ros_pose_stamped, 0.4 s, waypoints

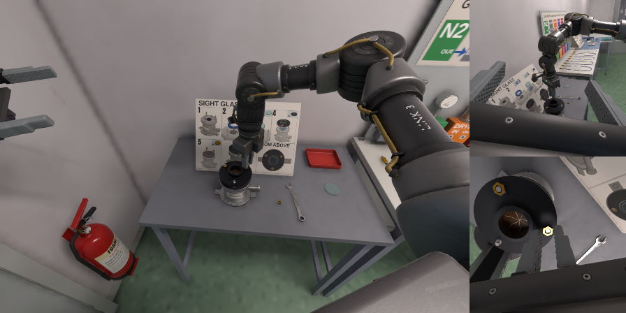R 569 -233 155, 0 0 -100, 53 -85 0, 18. L 554 181 476, 0 -100 4, -94 -1 -34, 110. Base. Camera 128 -28 635, 69 -25 -68, -34 -94 0
right_pose: {position: {x: 0.5687, y: -0.2327, z: 0.1549}, orientation: {x: 0.961, y: 0.276, z: 0.000, w: 0.000}}
right_gripper: {position: 0.0182}
left_pose: {position: {x: 0.5539, y: 0.1809, z: 0.4760}, orientation: {x: 0.397, y: -0.569, z: 0.590, w: 0.412}}
left_gripper: {position: 0.1100}
base: {forward: 0.0000, left: 0.0000, turn_left: 0.000}

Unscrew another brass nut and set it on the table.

right_pose: {position: {x: 0.5689, y: -0.2326, z: 0.1544}, orientation: {x: 0.973, y: -0.230, z: 0.000, w: 0.000}}
left_pose: {position: {x: 0.5542, y: 0.1805, z: 0.4758}, orientation: {x: 0.397, y: -0.569, z: 0.590, w: 0.412}}
base: {forward: 0.0001, left: 0.0000, turn_left: 0.000}
